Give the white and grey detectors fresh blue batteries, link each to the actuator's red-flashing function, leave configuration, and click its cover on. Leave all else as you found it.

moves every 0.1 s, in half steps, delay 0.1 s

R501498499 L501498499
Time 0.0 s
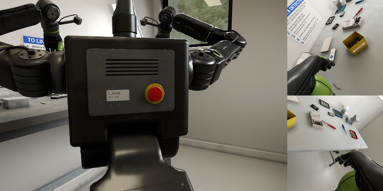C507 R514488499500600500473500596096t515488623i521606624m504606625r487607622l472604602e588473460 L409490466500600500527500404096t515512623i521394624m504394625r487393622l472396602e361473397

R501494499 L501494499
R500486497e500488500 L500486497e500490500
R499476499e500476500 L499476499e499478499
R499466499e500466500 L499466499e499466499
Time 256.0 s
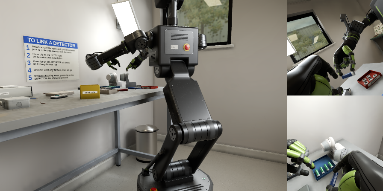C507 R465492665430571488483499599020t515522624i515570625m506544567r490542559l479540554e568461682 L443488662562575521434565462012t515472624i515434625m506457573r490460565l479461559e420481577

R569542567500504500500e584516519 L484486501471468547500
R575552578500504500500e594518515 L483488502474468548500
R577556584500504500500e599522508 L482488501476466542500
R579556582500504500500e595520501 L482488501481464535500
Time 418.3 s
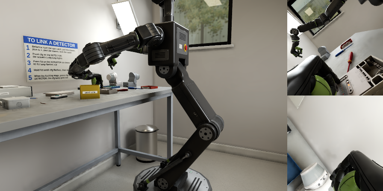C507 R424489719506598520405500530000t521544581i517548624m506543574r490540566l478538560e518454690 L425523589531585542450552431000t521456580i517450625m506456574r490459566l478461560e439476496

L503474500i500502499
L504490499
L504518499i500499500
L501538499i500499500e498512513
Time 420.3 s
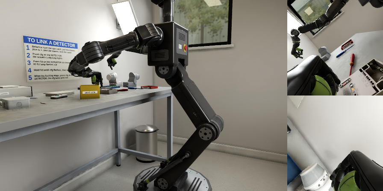C507 R423490719506598520405500530000t521544581i517548624m506543574r490540566l478538560e518455690 L425519589531586541450552431000t521456580i517452625m506456574r490459566l478461560e438475495

L501528499
L501514499
L503492500
L503474500
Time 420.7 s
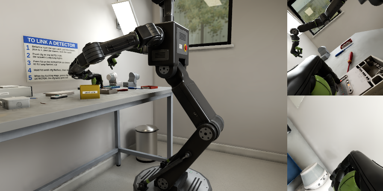C507 R424489719506598520405500530000t521544581i517548624m506543574r490540566l478538560e518454690 L425523589531585542450552431000t521456580i517450625m506456574r490459566l478461560e438476496

L503476500i500503499
L503490500i500501500
L504516499
L504536499
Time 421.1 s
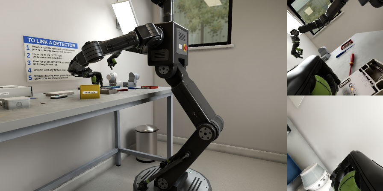C507 R424490719506598520405500530000t521544581i517548624m506543574r490540566l478538560e518454690 L425520589531586542449552431000t521456580i517453624m506456574r490459566l478461560e439475495

L503530500i500499500
L501516499
L501496501i500498501
L501476501e496484496
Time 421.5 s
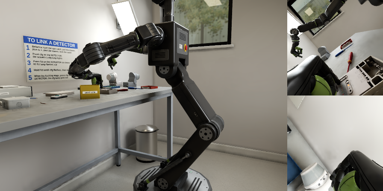C507 R424489719506598520405500530000t521544581i517548624m506543574r490540566l478538560e518454690 L425522588531585542450552431000t521456580i517453624m506456574r490459566l478461560e439476496

L501474501e496484496
L504488499i500499500e499494499
L504516499e501506504
L504536499
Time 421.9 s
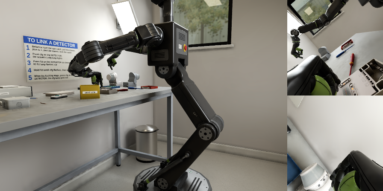C507 R423490719506598520405500530000t521544581i517548624m506543574r490540566l478538560e518454690 L425520589531586541449551431000t521456580i518453624m506456574r490459566l478461560e438474495

L503528500i499498501
L501516499i500499500
L503496503i499498501
L503476503
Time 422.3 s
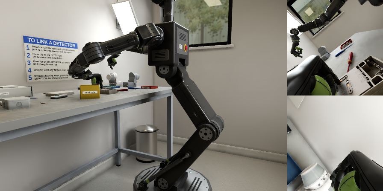C507 R424489719506598520405500530000t521544581i517548624m506543574r490540566l478538560e518454690 L425522588531585542450552431000t521456580i517452624m506456574r490459566l478461560e438476496

L503476503i499498501
Li500501500
Li500501500
L503496497
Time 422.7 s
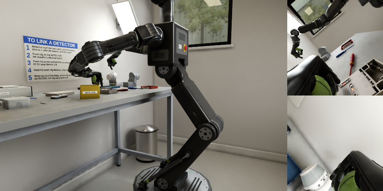C507 R423490719506598520405500530000t521544581i517548624m506543574r490540566l478538560e518454690 L425519589531586541449551431000t521456580i517451625m506456574r490459566l478461560e438474495

hold
hold
hold
hold
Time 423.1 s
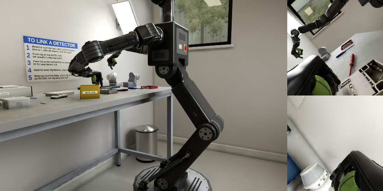C507 R424490719506598520405500530000t521544581i517548624m506543574r490540566l478538560e518454690 L425519589531586541449552431000t521456580i517453624m506456574r490459566l478461560e438474495

hold
hold
hold
L503520500
